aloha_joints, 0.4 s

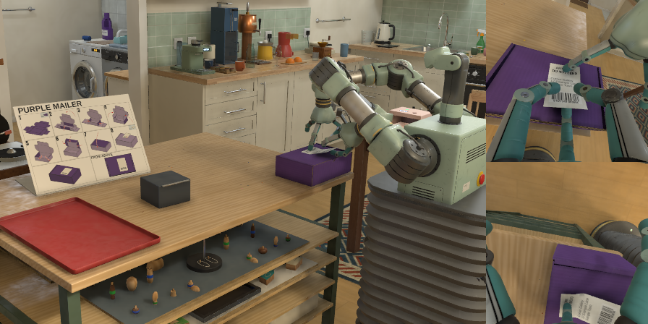R joints 117 20 -118 77 -99 101 38, 575 -159 975, 3 -14 -99, -94 34 -8, 142, tips 0 -108 127, 93 53 131, -97 56 127. L joints 125 -1 -113 129 -157 104 58, 473 -49 1007, 84 -6 -53, 34 -70 62, 30, tips 0 21 146, 19 -10 147, -24 -14 146. Torso joints 275. Base. Camera -669 1713 1587, 63 -71 -30, -74 -67 3
[2.177, -0.025, -1.967, 2.247, -2.736, 1.823, 1.008, 0.21, 0.000, 0.021, 0.146, 0.019, -0.010, 0.147, -0.024, -0.014, 0.146, 2.044, 0.343, -2.063, 1.349, -1.724, 1.766, 0.667, 1.00, 0.000, -0.108, 0.127, 0.093, 0.053, 0.131, -0.097, 0.056, 0.127, 0.275, 0.000, 0.000, 0.000]

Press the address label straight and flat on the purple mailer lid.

[2.179, -0.026, -1.963, 2.248, -2.732, 1.823, 1.007, 0.21, 0.000, 0.021, 0.146, 0.019, -0.010, 0.146, -0.024, -0.010, 0.147, 2.043, 0.325, -2.077, 1.348, -1.737, 1.771, 0.677, 1.00, 0.000, -0.109, 0.127, 0.095, 0.055, 0.128, -0.095, 0.054, 0.129, 0.275, 0.000, 0.000, 0.000]
